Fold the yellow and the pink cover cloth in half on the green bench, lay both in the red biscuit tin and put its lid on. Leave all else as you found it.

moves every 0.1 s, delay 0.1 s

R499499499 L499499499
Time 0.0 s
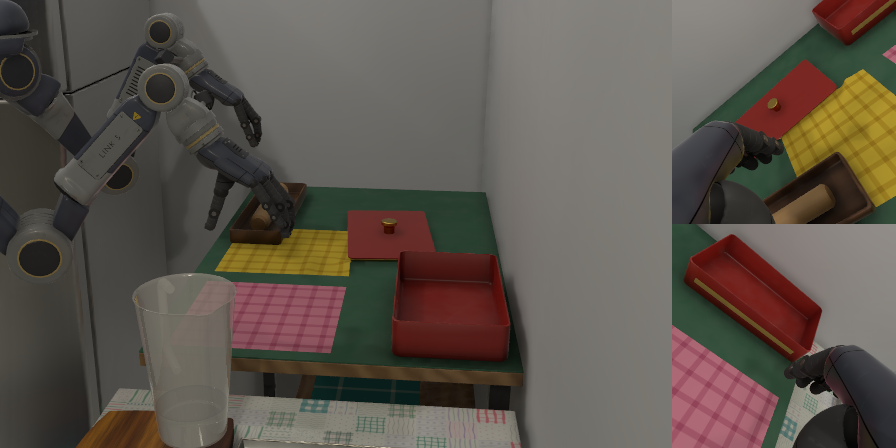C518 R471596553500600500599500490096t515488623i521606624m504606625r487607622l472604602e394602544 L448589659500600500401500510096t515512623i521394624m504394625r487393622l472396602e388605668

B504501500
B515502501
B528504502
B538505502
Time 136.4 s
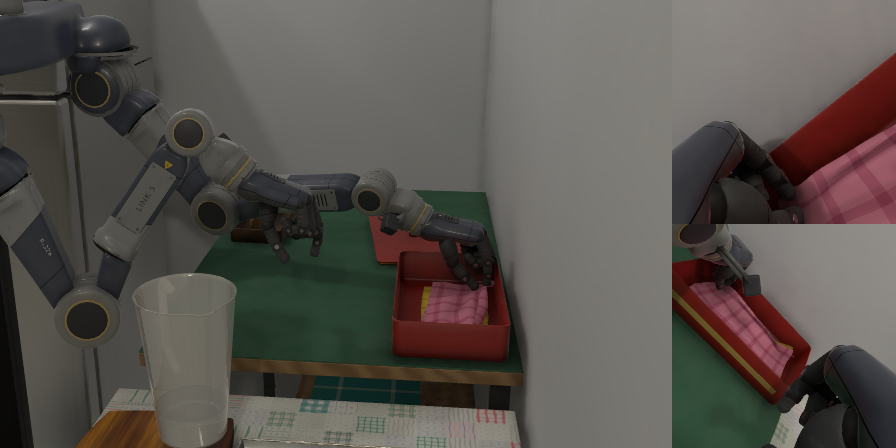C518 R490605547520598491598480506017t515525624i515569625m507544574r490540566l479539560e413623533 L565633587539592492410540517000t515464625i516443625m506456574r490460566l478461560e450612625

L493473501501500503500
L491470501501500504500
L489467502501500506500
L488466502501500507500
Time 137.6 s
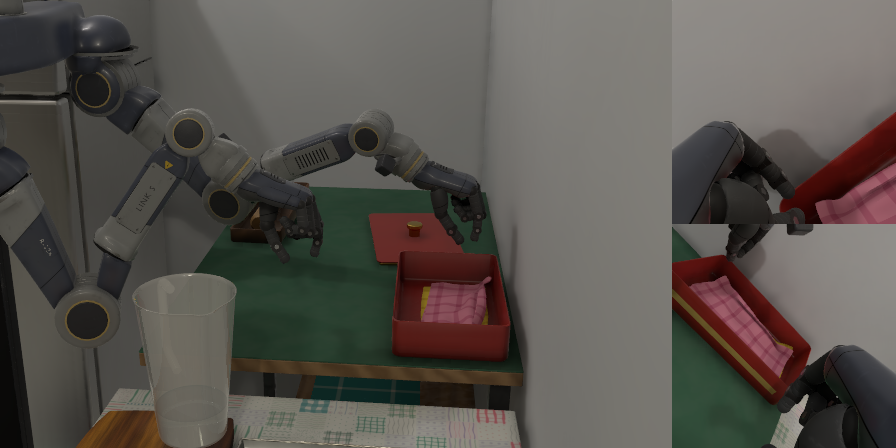C518 R490605547520598491598480506017t515525624i515569625m507544574r490540566l479539560e413623533 L558613592527596495405527516005t515468625i515439625m506456574r490460566l478461560e455606625

L485496552501492508500i500489500
L486498552501491508500
L487499552501491507500
L488501552501491507500
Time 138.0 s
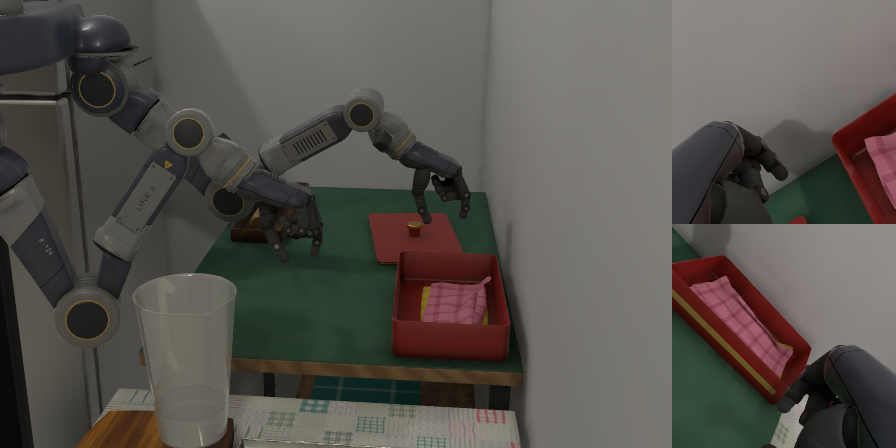C518 R490605547520598491598480506017t515525624i515569625m507544574r490540566l479539560e413623533 L551612615516599499401516504031t515485625i515421625m506456574r490460566l478461560e454608633

L489503552500491507500
L491507551500491506500
L492511550500492505500
L492515550500491505500
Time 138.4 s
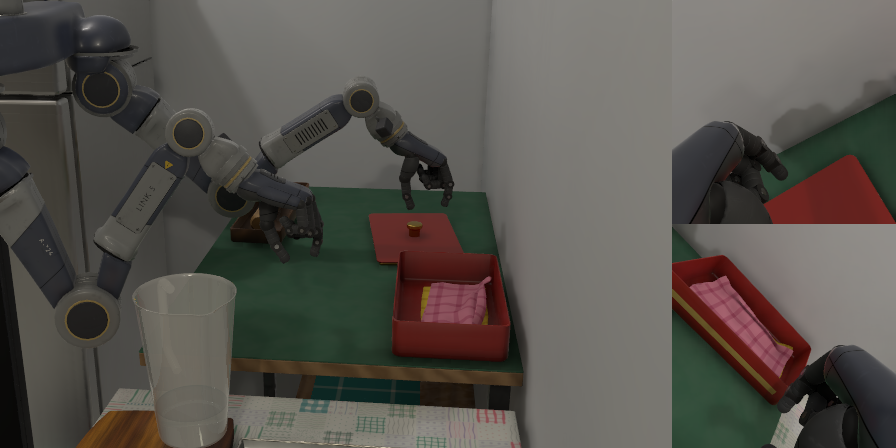C518 R490605547520598491598480506017t515525624i515569625m507544574r490540566l479539560e413623533 L546614638506600500401506490032t515486625i515421625m506456574r490460566l478461560e453608640

L492515547500491505500
L495509528
L498502508
hold
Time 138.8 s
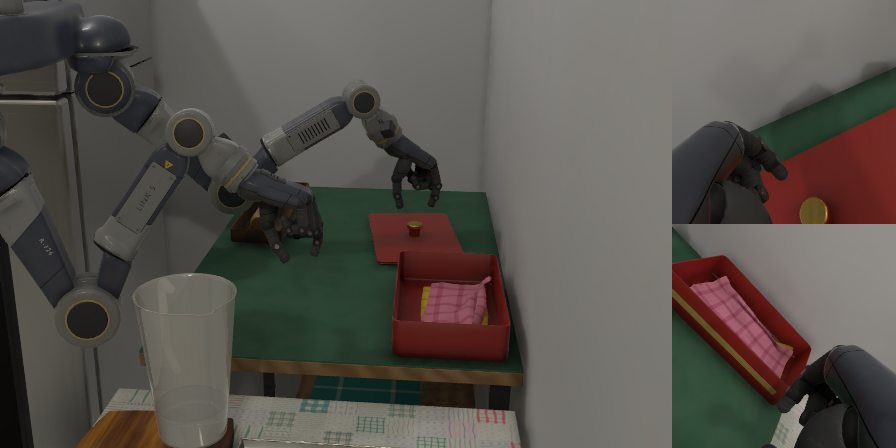C518 R490605547520598491598480506017t515525624i515569625m507544574r490540566l479539560e413623533 L543620656499600500402499480032t515486625i515421625m506456574r490460566l478461560e452608645

hold
hold
hold
L499498499
hold
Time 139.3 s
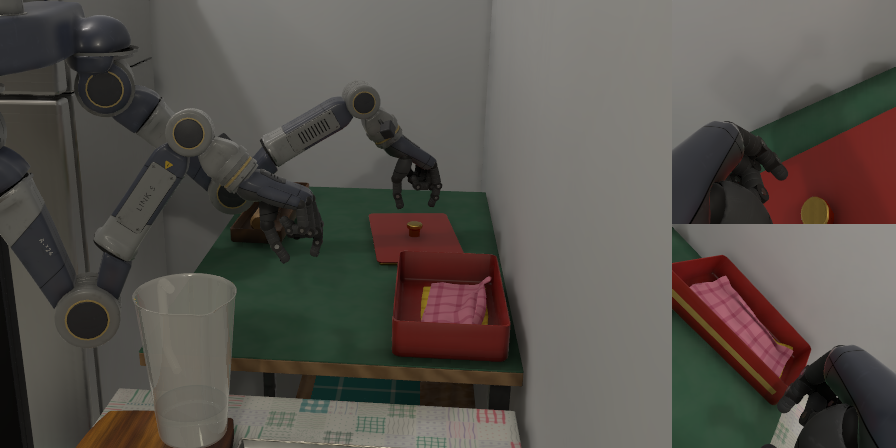C518 R490605547520598491598480506017t515525624i515569625m507544574r490540566l479539560e413623533 L543620656500600500402500480032t515486625i515421625m506456574r490460566l478461560e452608645

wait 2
Lt500501500i500498500m500500501
Lt500506501i501492501m499499511r500501505l501501501
Lt500516501i503482501m498488533r499499525l502503513
Lt500522499i505481500m498459547r498473550l499491538
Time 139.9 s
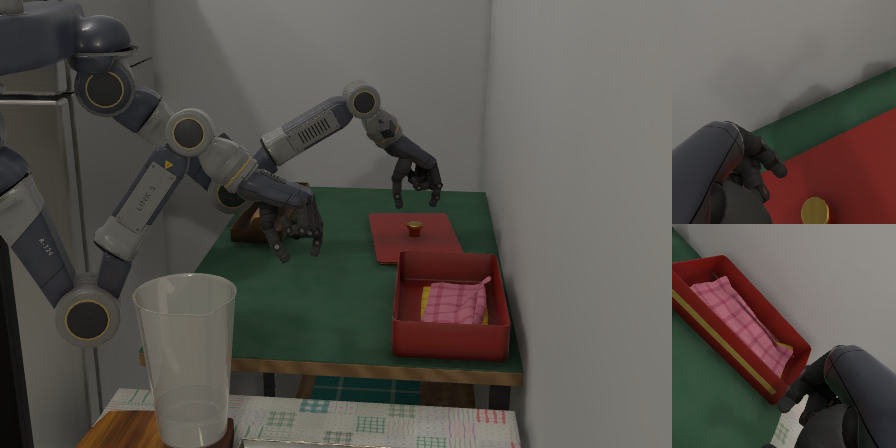C518 R490605547520598491598480506017t515525624i515569625m507544574r490540566l479539560e413623533 L543620656500600500402500480038t515489625i516416626m506457581r490461569l479461561e452608645

Lt500520497i505483497m499446538r496443549l493459547
Li503490498m500455517r499442529l491435528
Lm500476502r499458506l494446505
Lm500487500r501484498l499475495
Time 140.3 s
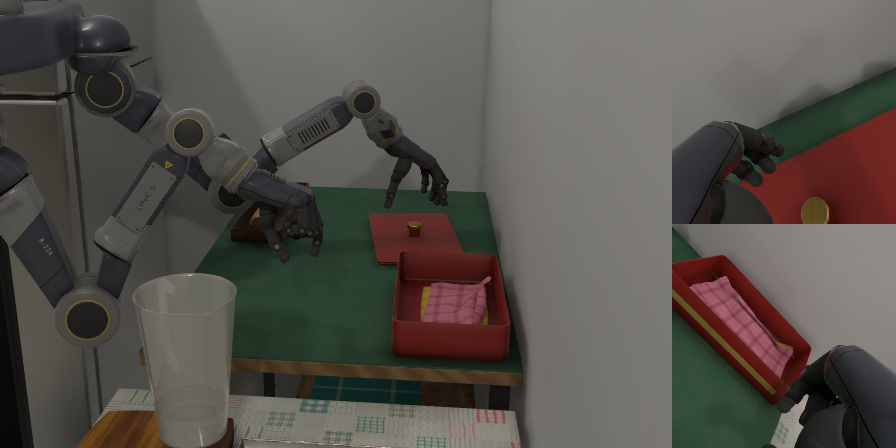C518 R490605547520598491598480506017t515525624i515569625m507544574r490540566l479539560e413623533 L543620656500600500402500480096t515511623i521395624m504403626r487406623l472413609e452608645

Lm500493500r500491498l500491495
Lr500496499
hold
Ll500496498
hold
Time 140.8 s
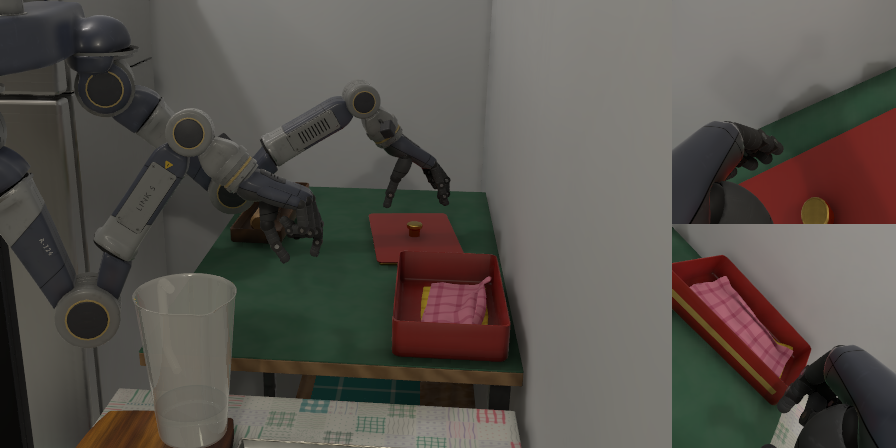C518 R490605547520598491598480506017t515525624i515569625m507544574r490540566l479539560e413623533 L543619656500600500402500480096t515512623i521394624m504394626r487393621l472399604e452608645

hold
hold
hold
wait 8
L499506499t500494502i500505502m500502500r500503500l500502501
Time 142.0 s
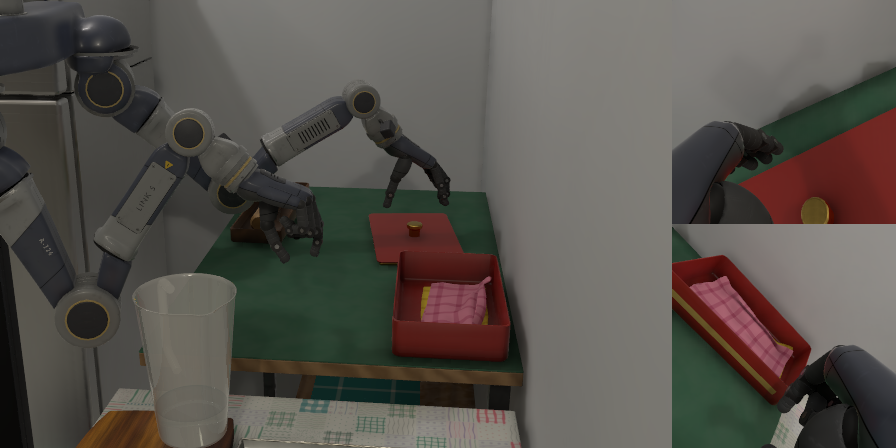C518 R490605547520598491598480506017t515525624i515569625m507544574r490540566l479539560e413623533 L543620656500600500402500480096t515512623i521394624m504394626r487393621l472396602e452608645

L498513498t500483502i500515502m500510500r500511500l500508504
L498517498t500483501i500515501m500511499r500512500l500508504
L499516499t500488500m500511500r500512500
L499515499t500491500i500508499m500512500r500512500l500506503
